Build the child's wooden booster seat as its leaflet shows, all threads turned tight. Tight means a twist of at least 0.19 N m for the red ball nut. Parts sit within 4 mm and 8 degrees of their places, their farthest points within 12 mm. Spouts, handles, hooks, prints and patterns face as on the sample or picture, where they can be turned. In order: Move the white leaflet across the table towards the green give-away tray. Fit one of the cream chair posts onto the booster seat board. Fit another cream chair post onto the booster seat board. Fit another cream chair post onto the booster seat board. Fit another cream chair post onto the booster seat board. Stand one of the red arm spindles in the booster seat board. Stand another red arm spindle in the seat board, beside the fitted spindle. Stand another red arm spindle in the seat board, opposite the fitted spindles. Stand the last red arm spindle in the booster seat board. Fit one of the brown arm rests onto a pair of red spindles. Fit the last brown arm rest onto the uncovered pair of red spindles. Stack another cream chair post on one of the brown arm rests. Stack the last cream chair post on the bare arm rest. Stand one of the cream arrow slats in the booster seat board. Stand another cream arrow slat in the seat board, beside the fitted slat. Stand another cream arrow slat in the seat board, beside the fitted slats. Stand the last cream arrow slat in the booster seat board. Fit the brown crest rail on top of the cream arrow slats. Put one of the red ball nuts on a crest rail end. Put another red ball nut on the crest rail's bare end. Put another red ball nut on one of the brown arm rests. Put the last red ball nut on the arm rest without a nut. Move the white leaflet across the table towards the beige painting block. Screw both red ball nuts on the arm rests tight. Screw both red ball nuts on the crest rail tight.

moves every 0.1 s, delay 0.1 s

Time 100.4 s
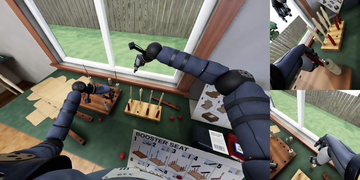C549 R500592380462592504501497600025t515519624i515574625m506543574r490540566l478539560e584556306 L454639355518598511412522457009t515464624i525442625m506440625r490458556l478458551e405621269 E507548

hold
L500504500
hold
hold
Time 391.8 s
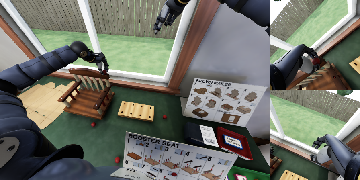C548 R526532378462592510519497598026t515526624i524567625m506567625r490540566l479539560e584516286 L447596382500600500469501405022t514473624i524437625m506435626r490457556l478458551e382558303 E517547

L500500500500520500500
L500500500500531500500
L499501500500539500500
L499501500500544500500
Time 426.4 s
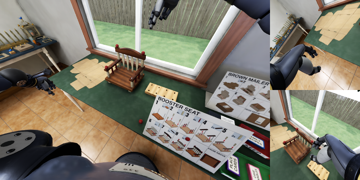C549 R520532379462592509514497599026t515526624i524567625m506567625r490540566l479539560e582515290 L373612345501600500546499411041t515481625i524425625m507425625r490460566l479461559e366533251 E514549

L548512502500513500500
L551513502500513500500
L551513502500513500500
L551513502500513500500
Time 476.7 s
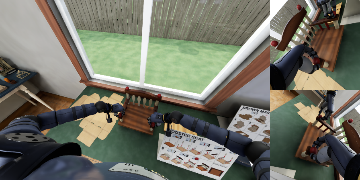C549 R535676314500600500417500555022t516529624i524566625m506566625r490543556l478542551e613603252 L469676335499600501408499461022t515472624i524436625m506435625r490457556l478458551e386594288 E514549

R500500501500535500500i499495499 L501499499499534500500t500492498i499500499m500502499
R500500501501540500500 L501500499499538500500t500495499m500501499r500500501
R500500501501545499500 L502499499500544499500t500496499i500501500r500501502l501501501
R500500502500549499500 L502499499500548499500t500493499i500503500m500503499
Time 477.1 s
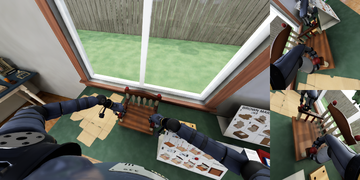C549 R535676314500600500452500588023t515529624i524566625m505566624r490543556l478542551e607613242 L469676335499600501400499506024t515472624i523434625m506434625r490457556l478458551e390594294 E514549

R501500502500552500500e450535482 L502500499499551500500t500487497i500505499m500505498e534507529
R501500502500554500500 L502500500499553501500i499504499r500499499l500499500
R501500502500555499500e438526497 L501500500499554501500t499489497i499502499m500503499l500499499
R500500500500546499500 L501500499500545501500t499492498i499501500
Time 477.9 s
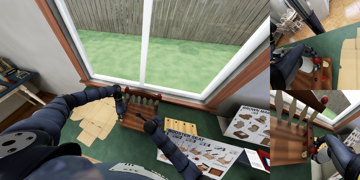C549 R535675315500600501566499575024t514528624i524567625m506567625r490543556l478542551e573632233 L470675335500600501470499595024t516473625i524434625m506433625r490457557l478458551e413597311 E514549

R500500500499455500500t500498500i500502500m500502500 L500500499500456500500t500503500i500497500m500497500
R500500499499448500500t500499500 L500500499500449500500e463496475
R500501498500446500500i500501500m500500499 L499500499500447500500i500499500m500499500
R500501499500448500500e552465519 L499500500500449499500i500499500r500500503l500500502
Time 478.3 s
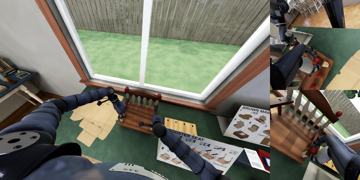C549 R535675315500600500514500599028t515526624i524569625m505569625r490543556l478542551e590626234 L470676335499600501423499564030t515476625i524431625m506431625r490457557l478458552e401597304 E514549

R500500499499452500500t500499500 L500500500500453499500r500502506l501502505
R501500500499457500500 L500500500500457500500m500499500r500501504l500502503
R501500500499463501500m500499500 L500500499500463500500r500503504l500501502
R501500500499467501500t500499500r500499501l500499501 L500500499501468499500r500502503l500500502
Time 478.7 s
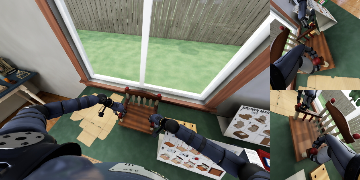C549 R534676315501600501439500579028t515525624i524569625m505568624r490543556l478542551e610608247 L469676335499600500400499491031t515476625i524431625m506430625r490458562l478460556e388593292 E514549

R501500500499468500500 L500500499500469499500
R501501501499467500500 L500500499500468500500r500500502
R501501501499466500500 L500500499500466500500l500500501e500524471
R501500501500465500500m500501500r500500502l501500501 L501500500500465500500r500499501l500500501
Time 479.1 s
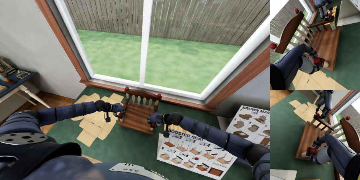C549 R535676315501600500408500540029t515525624i524569625m505568624r490542557l478541552e613597260 L470676334500600500416500446031t515476625i524431625m506430625r490460565l478460558e386598283 E514549

R500499500500461500500 L500500501500462500500
R500499500499456500500m501501501r500500503l500500502 L500500501501457500500r500500501l501501501
R499500500499452500500t500499500i500501500m501501501r500500504 L499500501500452501500
R499500500500449500500l501498503 L499500501500449501500
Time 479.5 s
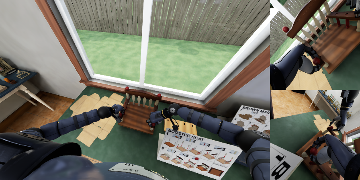C549 R535676315501600500401501488029t515524624i524569625m506569624r490542559l478541553e608596268 L470675335501600500454501411031t515476625i524431625m506430625r490460566l478460559e391610272 E514549

R499500500500446500500l501498503e462496534 L499501500500447501500
R500500500499446500500r500500502 L499501499500446501500
R500499500499446499500t500501500l500500502 L500501500499446501500e566529491
R500500500500446499500r500499501 L501501499499447501500
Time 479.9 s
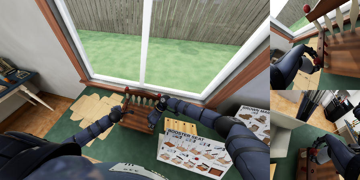C549 R535675315499600501439500421032t515523624i524570625m506570625r490542563l479539557e592595282 L469675335501600501531501405031t515476625i524431625m506430625r490460566l479461559e413628259 E514549

R500500501500452499500t500504500i500499500m500498500r500499502l500500502 L502500499499454501500t500497499
R500500500500464498500t501517496i499492498m500492497r500499500l501500500e476493513 L502500499499465501500t501486497i499505499m500505499r500500499l500500499
R500500500501478499500t503531489i498485496m499485494r500500498l501501498 L501500499499479501500t502472491i499513497m500511496r500500497l500500498
R499500499500491499500t504540482i497481494m499482492r500500497 L501500500500491500500t505460483i498519494m499518493l500500497
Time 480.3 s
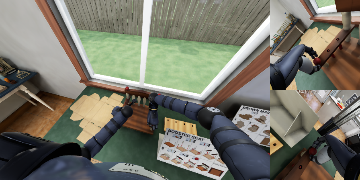C549 R535675315500600500507500400024t516526624i523566624m506566624r490540564l479539558e577592290 L470675334500600500586500449026t514473624i523433625m506432624r490460566l479461559e439634259 E514549

R500500499500498499500t503532487i498487496m499487495r500500497l501500497 Lt505464484m499513494r500500497
Ri498486496m500486495r500500497l500500498 Lt505471489i498514496m500510497r500500497l501499497
Rt503529489i499487496m500487495l500500498 Lt505476492i498512497m501507498r500500497
R500500499500506500500t502521493i499491498m500491497r500501497l500500498 L500500501499506501500t504482495i498508498m501504500r500500497l501499498
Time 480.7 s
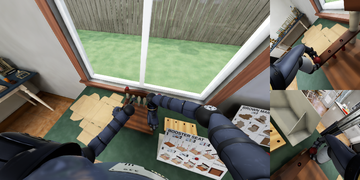C549 R535675315500600500512500401022t516528624i523565624m505565624r490541561l479540555e577592291 L470675334500600501588500453021t513470624i524434625m505436623r491460562l479461556e440634259 E514549

R500500499500516500500t501515496i500494499m500494499l500501498 L500500501499516501500t504487497i499506499m500501500r500500497l500500498e479497500
R501500499500529500500t500511497i499497499m500496499r500501497l500501498 L500500501500530500500t503491498i499504499m500499500l500500498
R500501499500543500500t500507498i500498499m501498499l500501498e529506485 L500500501500543499500t503493498i499503499r499499498l500500498
R500501499500552500500t501505499i500499500m501499500r500501498 L500500501500551500500t502495499i499502499m500499500l500499499
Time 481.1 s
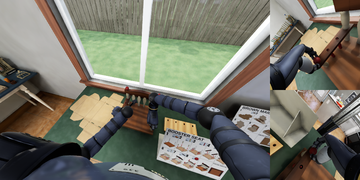C549 R535675315500600500489500401023t514527624i524565625m506565625r490541558l478541553e580593289 L469676334499600501575501434023t514472624i524433625m506434624r491460559l479460553e432633259 E514549

R500501499500555500500t501505499i500500501 L501500500500554500500t502496499m500499500r499498500e434474509
R501501499500555500500t502510498i499498500m500497499r500501500l500500501 L501500500500555500500t501492498i500504499m500501500r500498500
R501500499500555500500t503516496i499495498m499494497e542503466 L501500499499555500500t501487497i500507499m500504499
R501500499500553501500t503514497i499495498m499494498l500501500 L501500499499552500500t501480494i499509498m500507498r500499499
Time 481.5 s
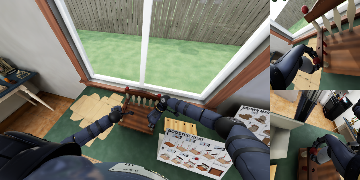C549 R535676315501600500421501438024t514527624i524566625m507566625r490542556l478541551e597596278 L469676335499600501507501400024t516472624i523433625m506433624r490459558l479459552e405623262 E514549

R500500499501550501500i499494498m500493498r500501499 L501500499500548499500m500508497
R501500499501546501500 L501500499500545499500i499509498r500499498l500499499
R500500499500541501500t503514497i499493499m500492498 L501500499499541499500t502484496i499507498m500506498
R500500499500538501500t503513497m500493498 L501500499499536499500t502486496i499506498
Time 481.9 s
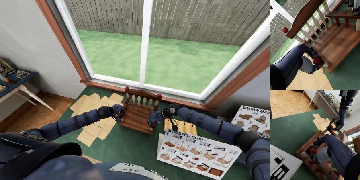C549 R535676315501600501401501515023t514528624i523566625m506566625r490543556l478542551e612596263 L470676335499600501432500427022t514471624i524435625m506434624r490457557l478458551e387601280 E514549

R500500499500536501500t503511498i499494499m500494498 L501500499500534500500t502488497i499504499m500504499
R500500498500534501500t502508498i500496499m500496498 L500500499500532500500t502490497i500503499m500503499e501473532
R500500498501533501500t502506499i500497499m500497499e495528467 L500500499499531500500t502491498
R500500499501533501500t502504499i500498499m500498499r500499501l501499501 L500500499499531500500
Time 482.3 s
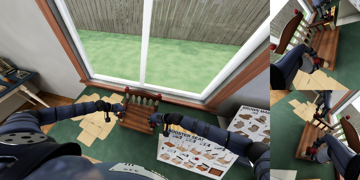C549 R535676315501600500422501562023t515528624i524566625m506566625r490543556l478542551e613603251 L469676335499600501405499469023t515471624i524434625m506433624r490457556l478458551e387590293 E514549

R499500499501536501500t502503499i499499499r500499502l501499502 L501500499500535500500t501490498
R499500499501541500500t502502500i499499500r500498503l501499503 L501500499500540499500t501488497i499505499m500504499
R500500500501546500500i499498500r500499503 L501500499499545499500
R500499500501551501500t501507498i499496499m500495498e456536477 L501500499499549500500
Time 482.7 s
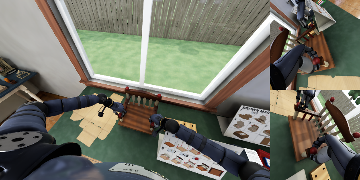C549 R535676315501600500468500595025t516527624i523566625m506566625r490542559l479541554e602619238 L469676335500600501403499524023t515472624i524434625m506434624r490457556l478458551e394593300 E514549

R501499500501554501500t501511498i499495499m500494498r499500499l500500499 L501500498500552500500
R501500500501555500500t501508498i500496499r499501498l500501498 L502500498500553500500t501489497i499504499
R501499500501552499500r500501497e441522499 L501500498500550501500t500490498m501503499
R500499499500541499500t500507498i500498499m500497499r500501498l500501498 L501500498500539501500m501502499
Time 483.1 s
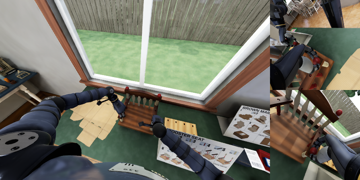C549 R535676315500600500545500590023t516527624i523565625m507566625r490542558l478541553e578631234 L469676335501600501448500585023t515472624i523434625m506434624r490457556l478458551e409595310 E514549

R500499499500524500500t500504499m500498499r500500499l500500499 L501500498499523501500t500494499i500502500m500501500
R500499499501501500500t500501500i500499500m500499500r500500501l500500501 L501500498500501501500t500498500i500501500m499501500
R501499499501480500500t500499500i500501500m500501500 L501500498500480501500t500501500i500499500m499499500e486499493
R501499500501462500500t500498500i500502500m500502500r500500501e546487499 L500500498500462500500t500502500i500498500m500498500
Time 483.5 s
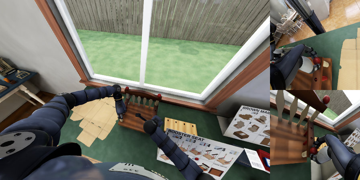C550 R535676314500600500565500576024t516527624i524566625m507566625r490542557l478542552e572632234 L470676335500600500470500595024t515473625i524434625m506434625r490457556l478458551e413595312 E514549

R500499500500451500500t500497500i500503500m500503500 L500501498500451500500i500497500m500497500
R500499500500447500500e558471508 L500501499500447500500i500498500m500499500
R500500500500447500500m500501500r500499501l500499500 L499500500500448500500
R501500500500451501500r500498503l500500502 L499499500500451499500t501499499
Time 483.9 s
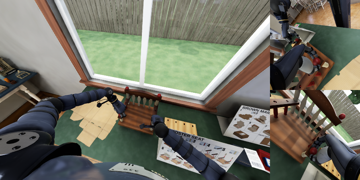C549 R535676315501600500493500600030t516524624i524569625m507569625r490542558l478542553e600620238 L470676335499600500412499547030t515476625i524431625m505432625r490457556l478458551e396594301 E514549

R501499500500454501500t499500500r500499505l501498503 L500500500501454499500
R501499500500460501500m500501500r500499504l501498503 L500500500501460500500t500501500r500501502l500501501
R501499501499466501500i500501500r500500504l500499502 L500500499500466500500m500499500r500500503l500500503e487499483
R501500501499468501500r500500502l500500502 L500500499500469499500r500500503e491508480
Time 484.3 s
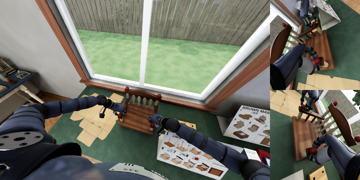C549 R535676315501600501438500579031t515524624i524569625m507569625r490541563l478540556e610609246 L469676335499600500400499491029t515475624i524431625m505432625r490457556l478458551e388591295 E514549

R501500501500468500500r500500502 L500500499500468499500i500499500m501499500r500500503l500500503
R501500501500467500500r500500502l501500502 L500499499500467500500m501499501r500500503l501503504
R500499501499466500500 L501499500501466500500r500503504
R500499501499464500500 L501500501501464500500r500502504l501501503
